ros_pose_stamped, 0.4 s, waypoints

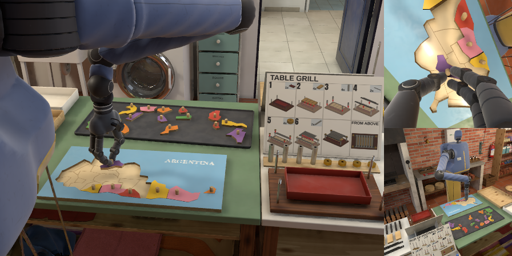R 516 -189 879, -3 1 -100, -78 62 3, 2, tips 0 -13 176, 15 13 178, -15 9 177. Base. Camera -636 -547 1670, 86 5 -50, 5 -100 -2
pose: {position: {x: 0.5156, y: -0.1895, z: 0.8791}, orientation: {x: 0.434, y: -0.901, z: -0.012, w: 0.009}}
gripper: {position: 0.0021}
thumb: {thumb_x: 0.0000, thumb_y: -0.0134, thumb_z: 0.1763}
index: {index_x: 0.0152, index_y: 0.0133, index_z: 0.1783}
middle: {middle_x: -0.0152, middle_y: 0.0089, middle_z: 0.1771}
base: {forward: 0.0000, left: 0.0000, turn_left: 0.000}

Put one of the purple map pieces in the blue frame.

pose: {position: {x: 0.4643, y: -0.1337, z: 0.8726}, orientation: {x: 0.592, y: -0.806, z: -0.016, w: 0.014}}
gripper: {position: 0.0000}
thumb: {thumb_x: 0.0000, thumb_y: -0.0098, thumb_z: 0.1748}
index: {index_x: 0.0152, index_y: 0.0088, index_z: 0.1764}
middle: {middle_x: -0.0152, middle_y: 0.0095, middle_z: 0.1770}
